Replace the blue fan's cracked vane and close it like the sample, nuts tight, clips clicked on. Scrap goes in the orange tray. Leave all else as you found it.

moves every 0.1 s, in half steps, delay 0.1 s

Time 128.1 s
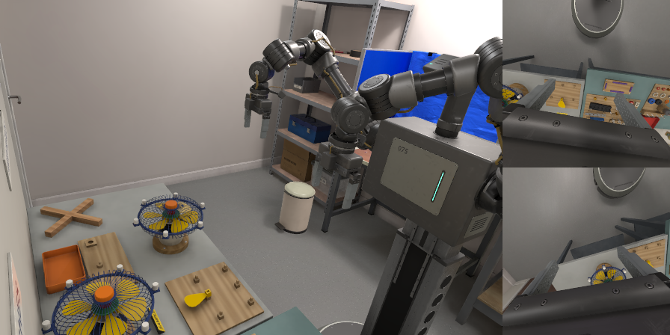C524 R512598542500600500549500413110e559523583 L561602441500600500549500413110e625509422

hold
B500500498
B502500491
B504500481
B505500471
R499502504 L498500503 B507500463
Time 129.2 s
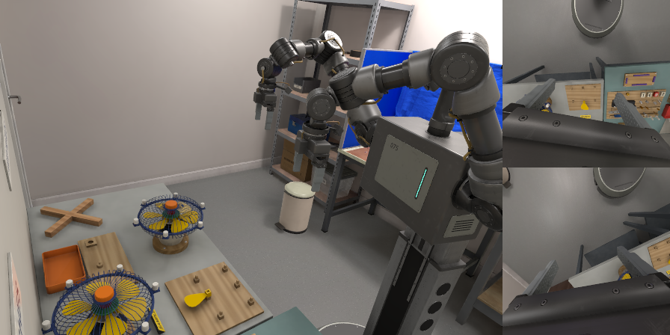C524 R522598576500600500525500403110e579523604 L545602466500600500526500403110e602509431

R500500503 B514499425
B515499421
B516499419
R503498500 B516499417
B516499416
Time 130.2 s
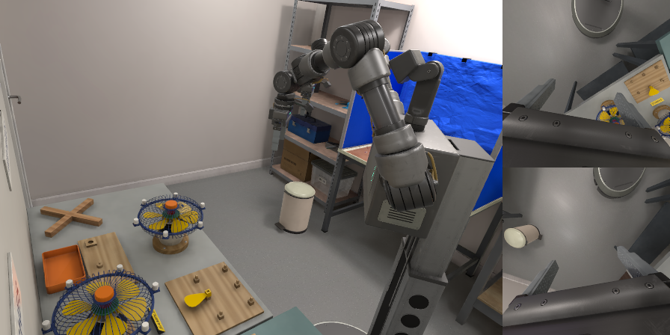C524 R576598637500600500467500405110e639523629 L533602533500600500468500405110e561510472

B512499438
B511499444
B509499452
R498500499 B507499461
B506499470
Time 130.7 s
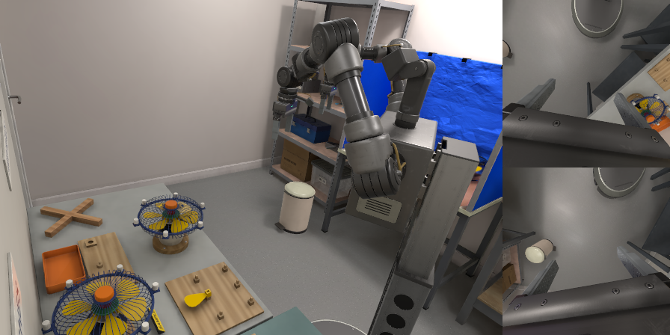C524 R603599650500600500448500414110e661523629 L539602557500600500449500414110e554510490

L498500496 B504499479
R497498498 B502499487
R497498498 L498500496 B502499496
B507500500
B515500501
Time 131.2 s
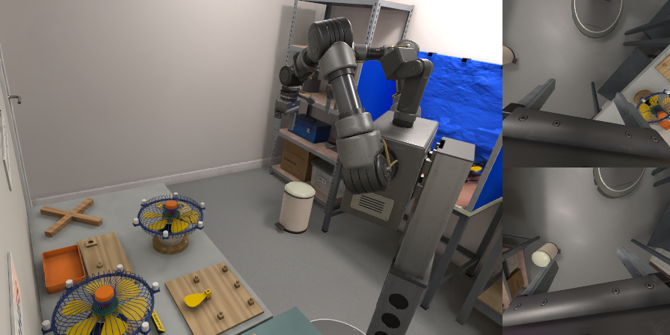C524 R606598651500600500446500416110e664523629 L540602560500600500446500416110e552509495

B524500501
B533500501
B541500502
B549500502
B555500502
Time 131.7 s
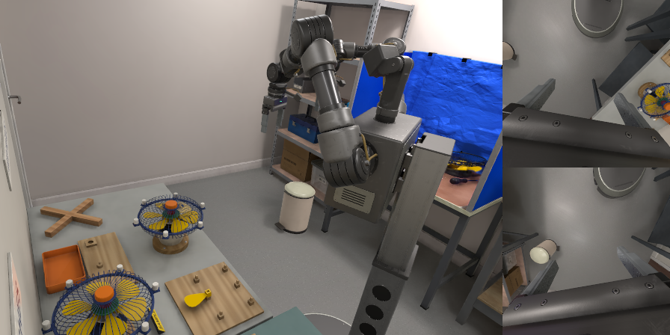C524 R588598663500600500446500416110e649523639 L522602572500600500446500416110e536509505

B560500501
B564500501
B568500500
B570500500
B571500500
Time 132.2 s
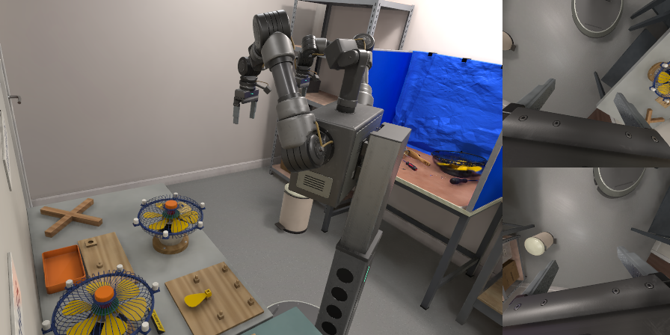C524 R558598683500600500446500416110e619523658 L491602592500600500446500416110e507509524

R498500499 B571500500
B570500500
B567500500
B563500500
B557500500
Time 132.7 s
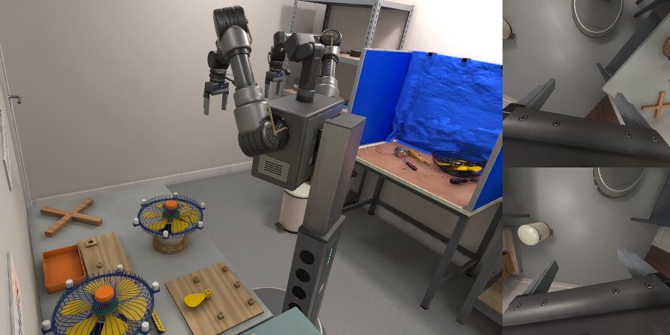C524 R530599700500600500446500416110e589523677 L463602609500600500446500416110e477509544

B553500500
B546500500
B538500500
B530500500
B521500500
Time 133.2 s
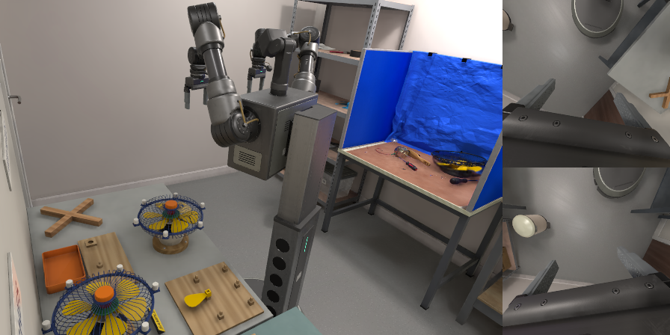C524 R510599713500600500446500416110e569523690 L444602622500600500446500416110e457509556

B512500500
B504500500
B500500504
B500500512
B500500521
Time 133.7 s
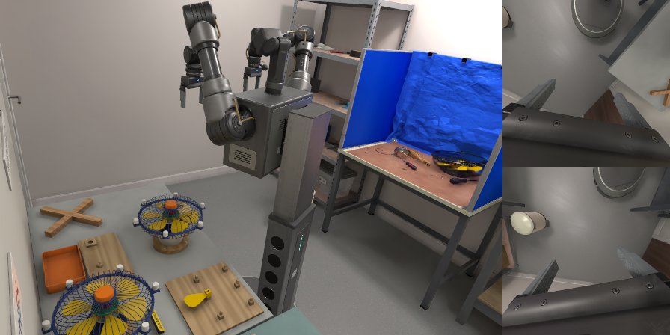C524 R505598713500600500448500415110e564523692 L441602621500600500448500415110e455509556

L493502500 B500500529
R493500500 B500500537
B500500545
R498498496 L501498496 B500500551
B500500557
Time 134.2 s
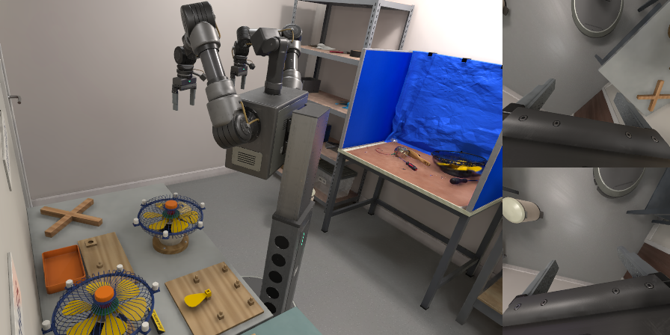C524 R483598708500600500460500408110e544523695 L432602607500600500460500408110e456509544

B501500563
B501500569
B501500573
B500500578
R500498497 B500500581
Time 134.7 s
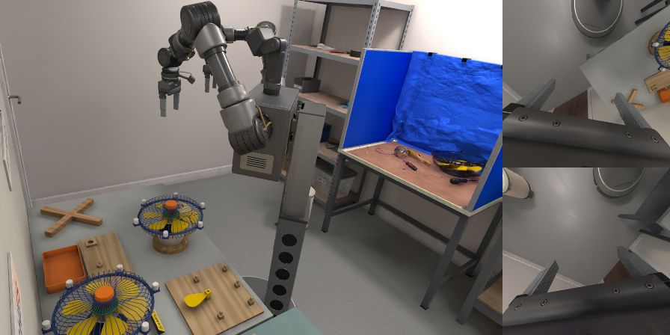C524 R442599686500600500488500401110e508523692 L422602575500600500488500401110e462509524

B500500582
B501500583
L501500498 B501500585
B501500585
B500500583
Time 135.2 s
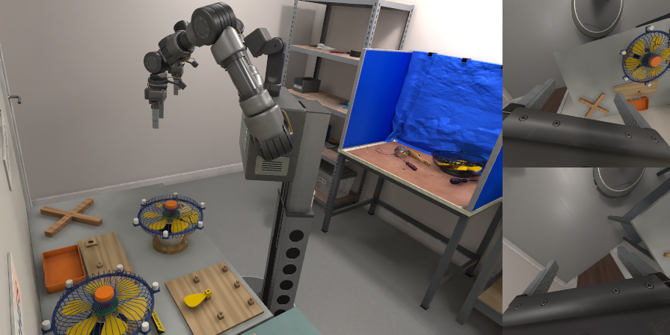C524 R409599655500600500516500401110e468523677 L422602543500600500516500401110e476509503

B500500582
L503498500 B500500580
B501500576
B501500572
B501500567
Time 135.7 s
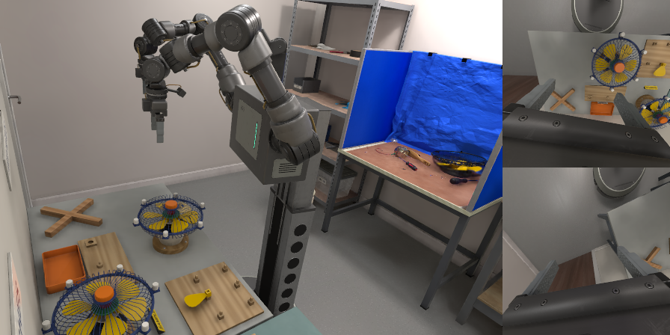C524 R386598611500600500546500411110e437523653 L433602508500600500546500411110e494509488

B500500563
B500500557
R503498502 B500500551
B500500543
R500500503 L499500502 B500500536
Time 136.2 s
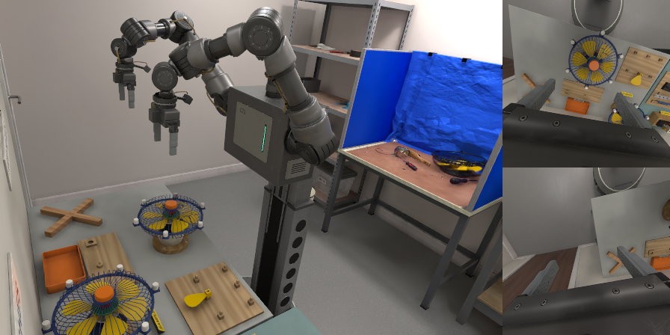C524 R379598583500600500561500421110e420523631 L444602490500600500561500421110e509509481

L498500503 B501500528
R500500503 B501500520
R500500503 B500500513
L500500503
R502500504
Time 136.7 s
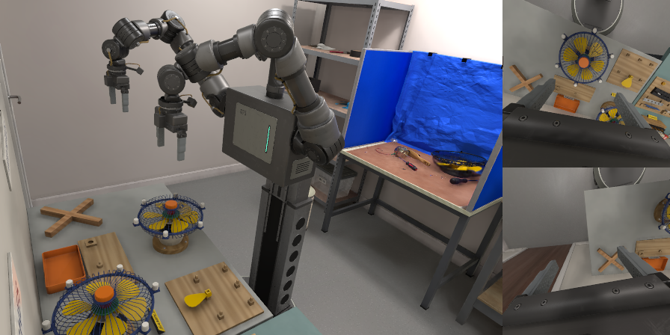C524 R378598573500600500567500425110e415523623 L448602485500600500567500425110e514509480

hold
hold
hold
hold
hold
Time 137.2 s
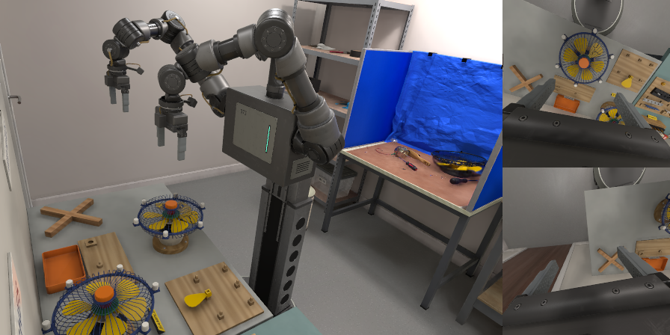C524 R378598573500600500566500425110e415523624 L448602485500600500567500425110e514509480

hold
L502502501500494500460
L507512498500462500460e496510472
L514522495500428500460e494516452
L519528492500408500460e493520450
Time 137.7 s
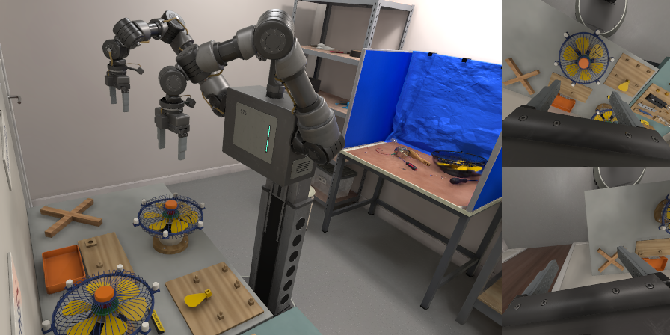C524 R378598573500600500566500425110e415523624 L449605485500600500587500451071e514511475

L519530492500404500460e494518458
L519530495500404500460e495520461
L518528496500404500500e496520462
L518528496500404500500e495520461
L518530493500402500500e494522462
